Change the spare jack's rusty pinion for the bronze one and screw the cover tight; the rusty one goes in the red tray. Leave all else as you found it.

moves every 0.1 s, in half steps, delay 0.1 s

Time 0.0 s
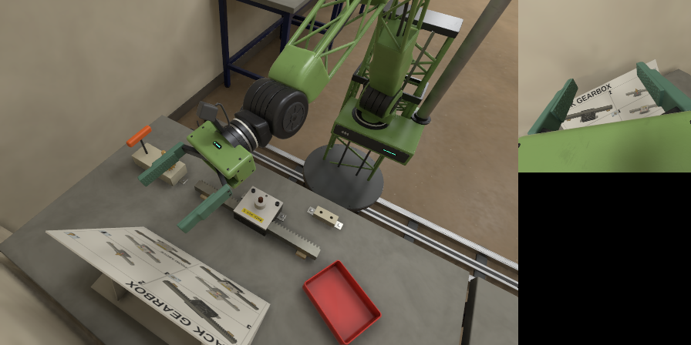C554 R466597301429520432432504573104e581536422

hold
R500494500
R500480500e500482500
R500464500e500464500
R500456500e500456500
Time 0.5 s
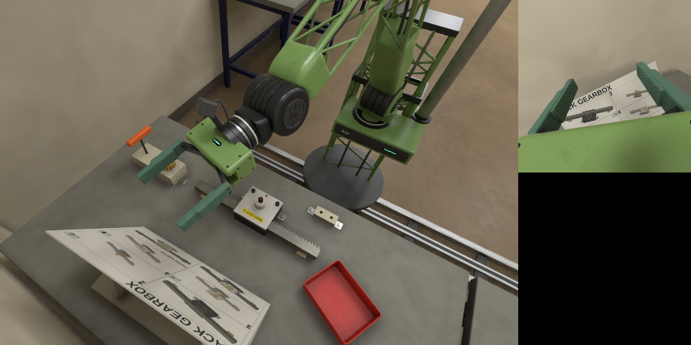C554 R466592301429520432432504573104e581532422

R500464500e500460498
R500476500e500470498
hold
hold
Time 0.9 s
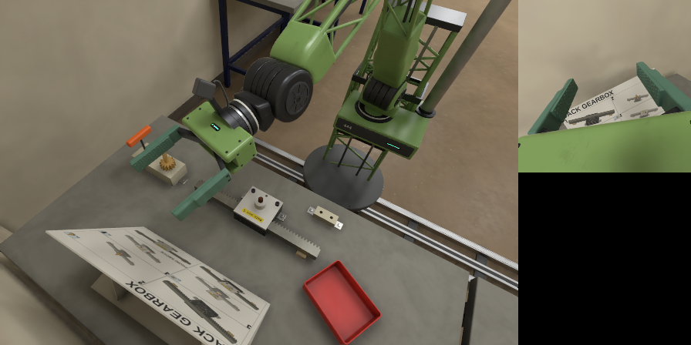C554 R466587301429520432432504573104e581525422

hold
hold
hold
B500502498
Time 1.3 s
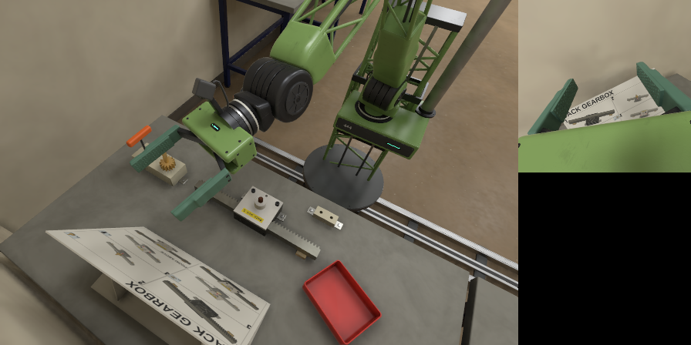C554 R466587301429520432432504573104e581526422

B500509488
B500519473
B500530457
B498539445
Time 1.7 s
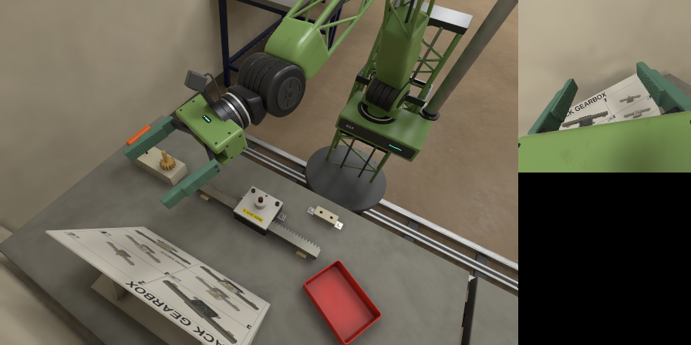C554 R458587311424520438437504578104e581526423

B496545436
B495547432
B492546431
B489543434
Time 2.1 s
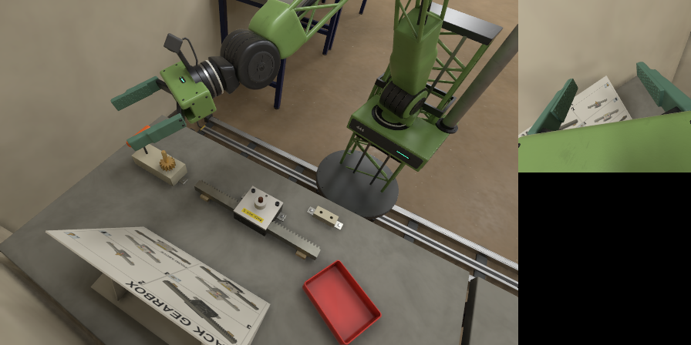C554 R442587343413520455454504589104e586526428

B489537441
B490529453
B492520467
B496511482
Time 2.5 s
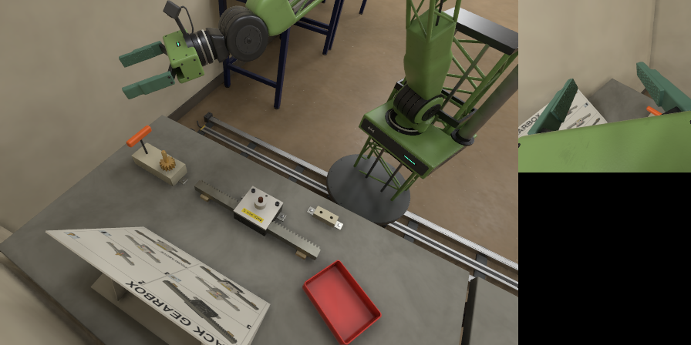C554 R436587371407520468468504595104e591526434

hold
hold
hold
hold
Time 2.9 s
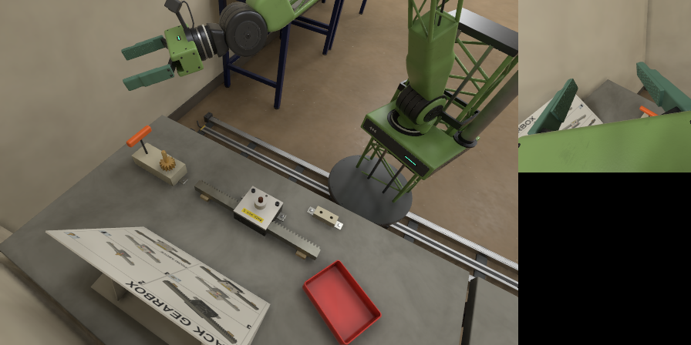C554 R436587373407520469469504595104e591526434

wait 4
R498502500502500500500
R496502499506498501500
R496504499508498500500
R496504499508498500500
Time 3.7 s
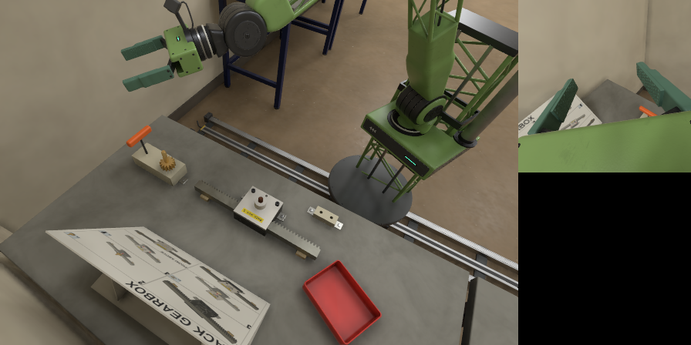C554 R435587373407521469468502595104e591526434

R493506497510496500500
R491508498512496499500
R491508498514496499500
R491508498516494500500
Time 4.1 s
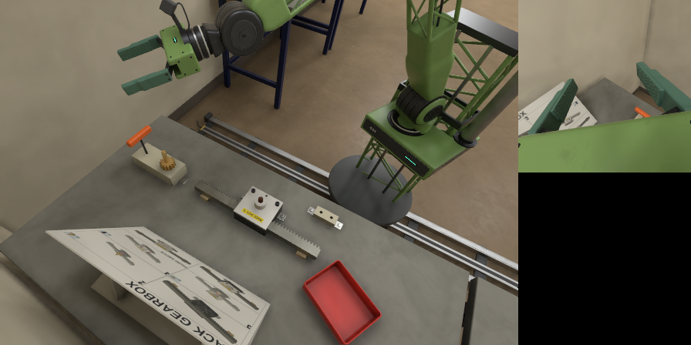C554 R434589372408524468466493594104e589527433

R489510498518494500500
R487512499520494499500
R489510496522492499500
R487512499523492501500
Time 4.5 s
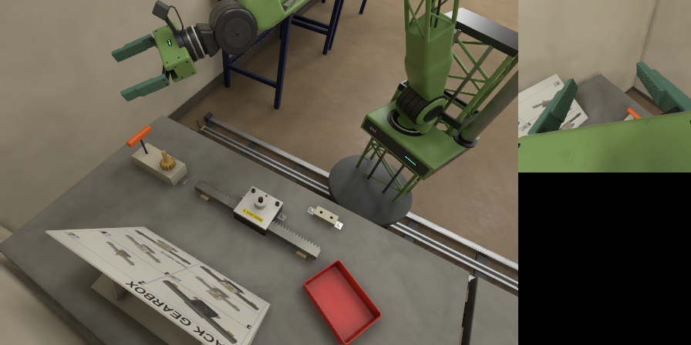C554 R431591372410529468461479590104e586528433

R487512499525490500500
R485514497527488500500
R485514499527488500500
R485516499529488499500
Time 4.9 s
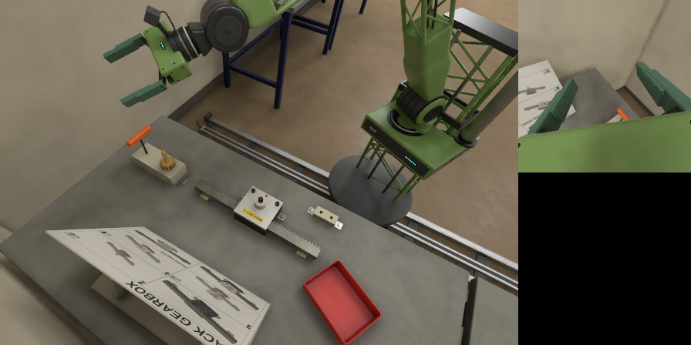C554 R428594372412535467455462581104e583530433

R487516499531486499500
R485516499531486501500
R486518501533484500500
R486518501533482500500
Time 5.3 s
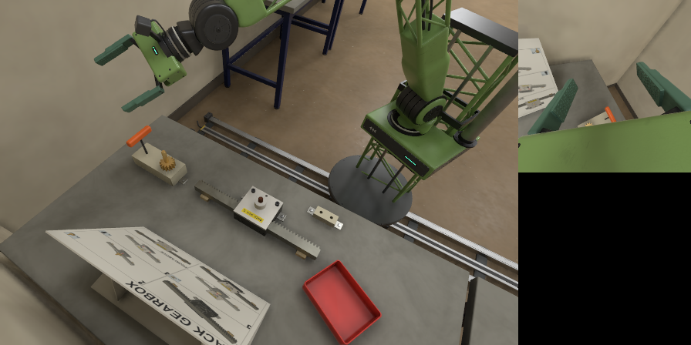C554 R425597372415541467448447567104e580532432

R486518501533482500500
R484518504534480498500
R485518506534478498500
R487518507535478500500
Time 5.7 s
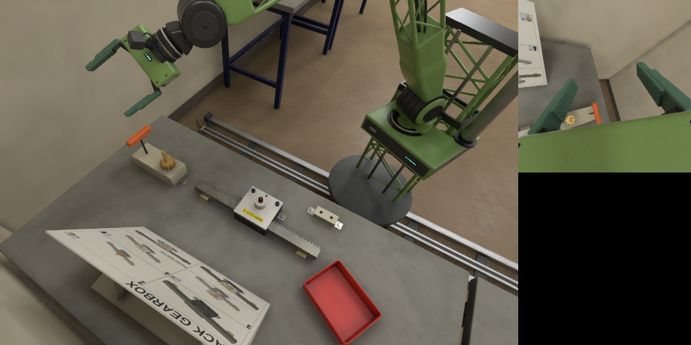C554 R422602372421552467439431539104e575536432

R487520505537476500500
R489518505537474500500
R490520509535474500500
R490520511535472500500
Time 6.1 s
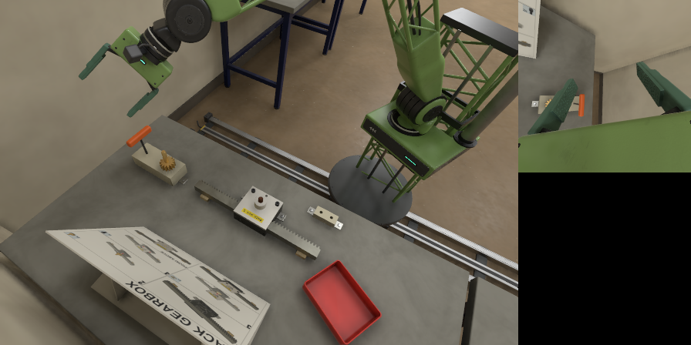C554 R419605373426560468435425511104e571538432

R490520511534472498500
R491518512534470498500
R493516512534468498500
R493518514534468498500
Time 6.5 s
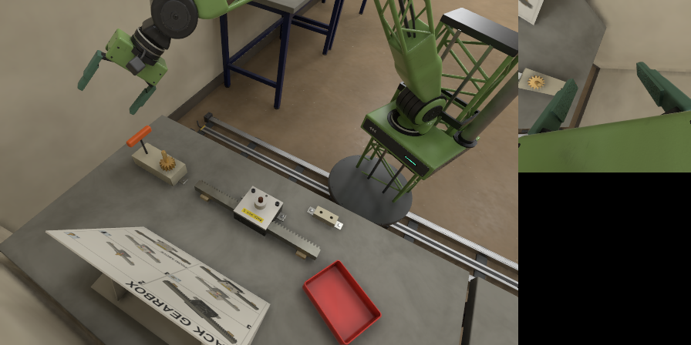C554 R417610376433568470436427476104e566542432

R493518514534468498500
R493516516533468498500
R496516517532466497500
R498518517532464495500
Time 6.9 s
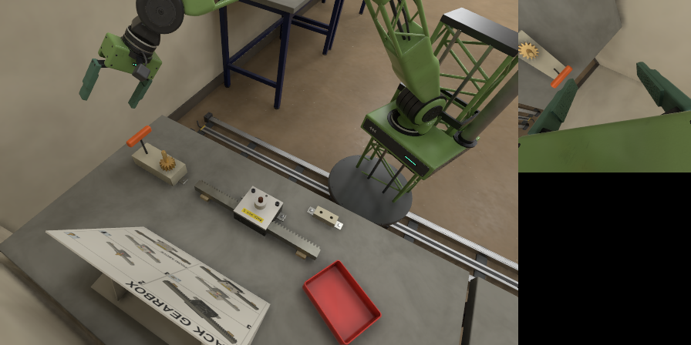C554 R416614379442577474447440440104e560547432

R498514517530464495500
R498512519528464496500
R499514521528464496500
R501514520526464496500
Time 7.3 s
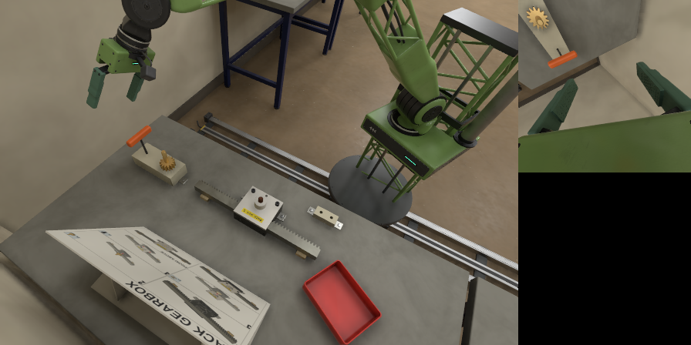C554 R415617383452585477466458416104e555551432

R503512520523464494500
R503510522523464494500
R501512520523464494500
R505508521521464493500
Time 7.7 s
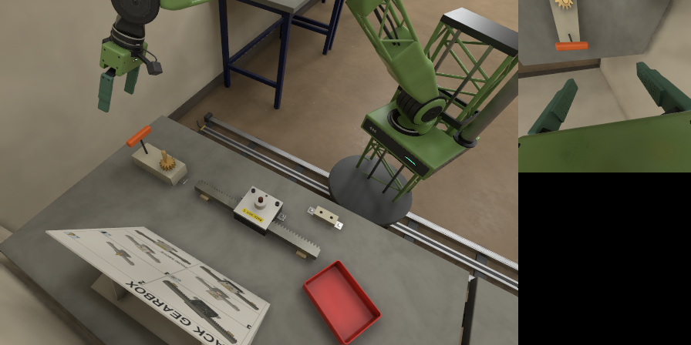C554 R416620388461590482491476403104e551555432

R505508521520464491500
R503508522519466492500
R505510521517466492500
R507504523517466492500
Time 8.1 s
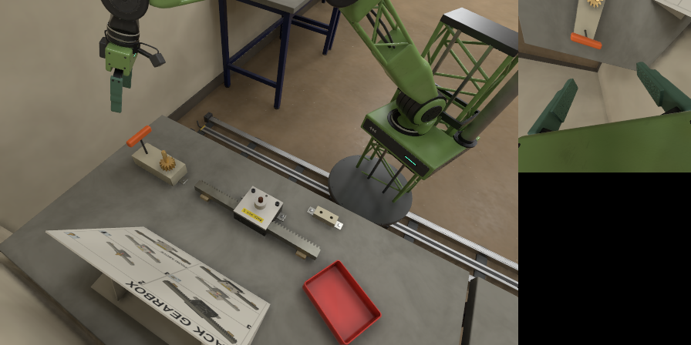C554 R417621392470594486514489402104e547558433

R507502521515468492500
R505506519513468493500
R507504521513468493500
R508504519512470491500
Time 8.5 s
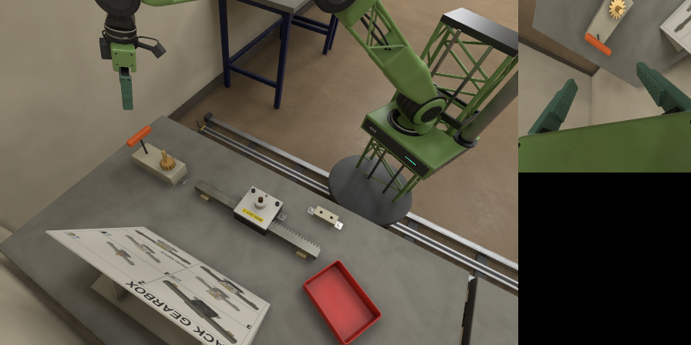C554 R418622398479597490541500409104e543563434

R506502517510472491500
R506502517508474492500
R508502517508474492500
R508502515508476492500
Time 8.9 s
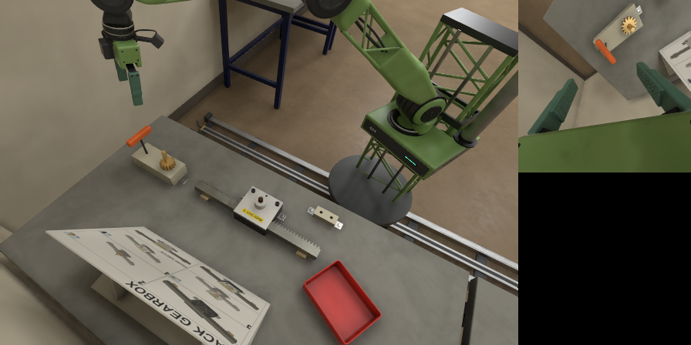C554 R420623402487599494560503420104e540566434

R506502515506478492500
R506500515504478493500
R506500515505480495500
R505500511505482495500
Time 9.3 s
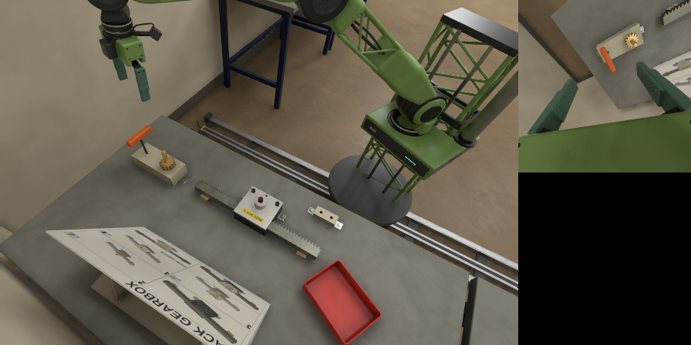C554 R421623405493600496573503432104e538568435

R507500511504484493500
R504502509503486493500
R504500509501488496500
R504498509501488498500
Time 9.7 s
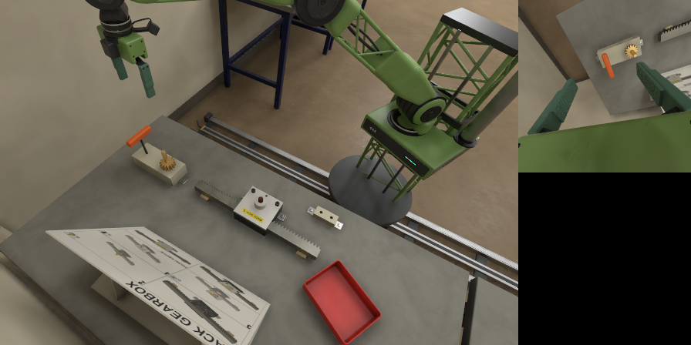C554 R422623407497600498581501441104e536570435

R504500507503490497500
R503500503501492498500
R502500501501494498500
hold
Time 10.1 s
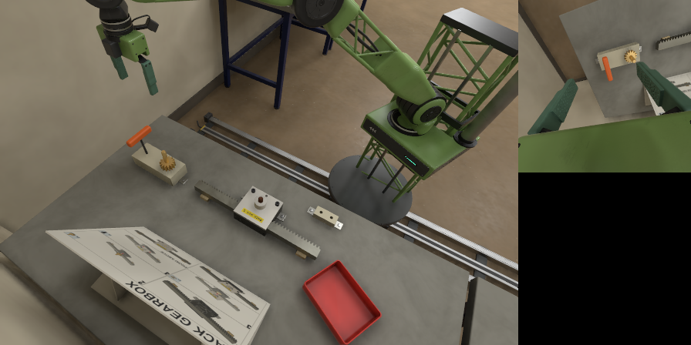C554 R423623408499600500585501447104e535571435

R500500500500498498500
R500500502
R500500502500500500500
hold
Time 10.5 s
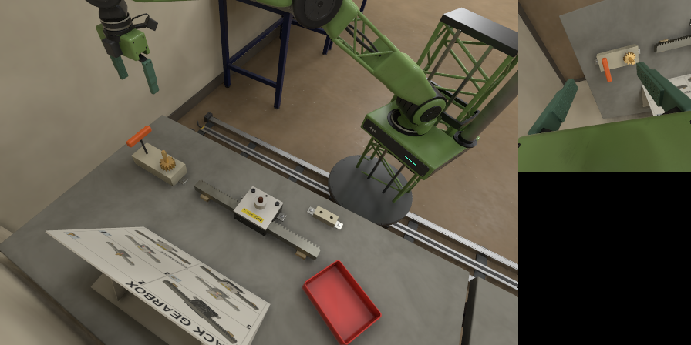C554 R423623409500600500586500448104e535571435

hold
R497512497500500500466
R497524495
R494546491
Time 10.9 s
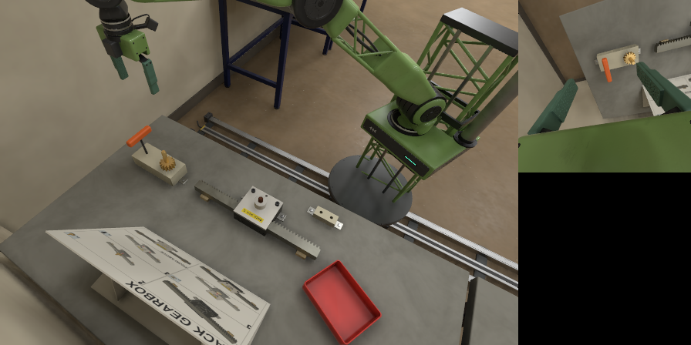C554 R423624408500600500585500448097e535572435

R493566487
R488586482
R487592480
R490582484
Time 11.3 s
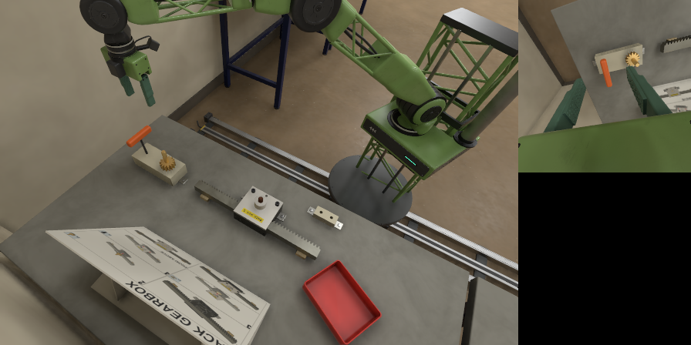C554 R421640405500600500585500448070e532576433

R495564489
R497544495
R497534497
R500520498
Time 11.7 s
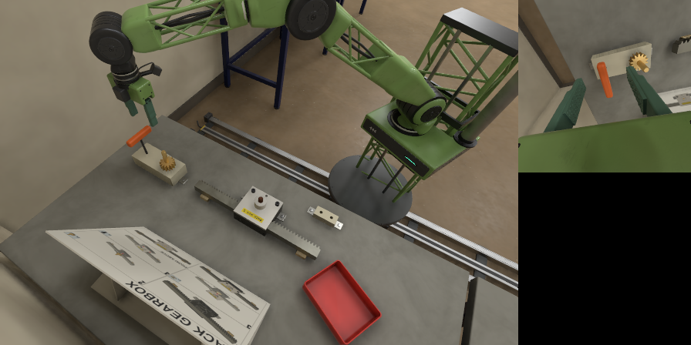C554 R420653403500600500585500448070e531578432

R500510500
hold
hold
hold
